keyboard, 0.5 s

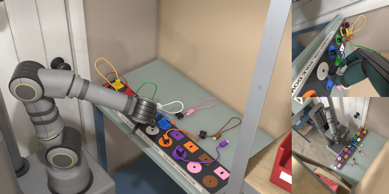R 29 895 932, 45 87 21, -41 -1 91, 10, tips 13 24 104, 12 56 105, 6 38 53. Base. Camera 1838, 1 65 76, 100 -1 0

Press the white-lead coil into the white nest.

> x10
